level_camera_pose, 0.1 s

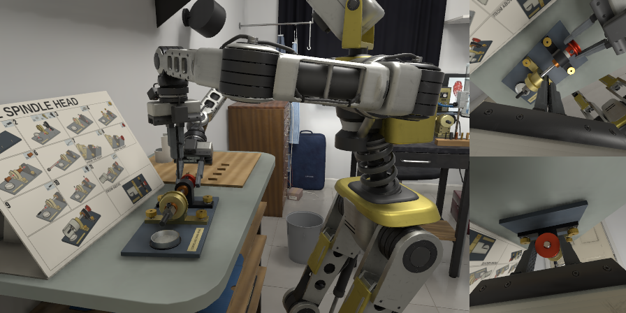R -133 305 878, -7 65 -75, 100 2 -8, 43. L -141 198 778, -1 100 1, 87 0 50, 4. Base. Camera 1229, -1 26 97, 100 2 0
R467576470493565425600502492043 L465549445499600501587500550004 B500500500

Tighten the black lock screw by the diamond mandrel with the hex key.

R467576469493565425600502492033 L465549442500600500564500577000
